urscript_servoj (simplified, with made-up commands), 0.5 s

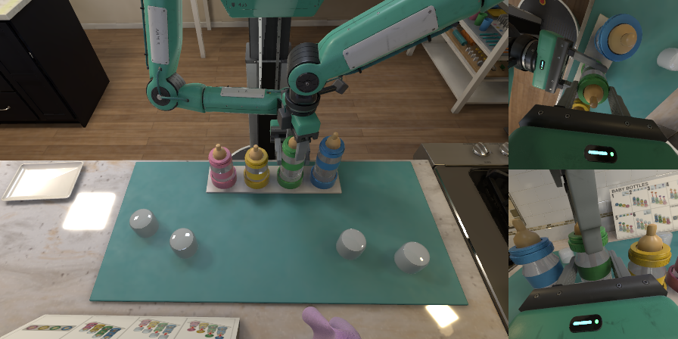R joints 19 12 -84 101 -68 -84 -91, 454 52 107, 100 0 -3, 0 -100 0, 59. L joints 102 18 -126 115 -93 56 -161, 450 53 156, 0 -1 -100, 97 25 0, 57. Torso joints 856. Base. Camera 905 -28 668, -60 -3 -80, -2 100 -2
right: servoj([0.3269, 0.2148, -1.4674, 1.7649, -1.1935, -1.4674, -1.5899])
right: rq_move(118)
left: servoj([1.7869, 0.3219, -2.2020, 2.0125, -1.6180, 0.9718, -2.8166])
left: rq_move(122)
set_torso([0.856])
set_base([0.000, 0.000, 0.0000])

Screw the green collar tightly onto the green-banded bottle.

right: servoj([0.3254, 0.2162, -1.4672, 1.7669, -1.1926, -1.4687, -1.5873])
right: rq_move(138)
left: servoj([1.7901, 0.3225, -2.2071, 2.0165, -1.6306, 0.9719, -2.8187])
left: rq_move(75)
set_base([0.000, 0.000, -0.0004])
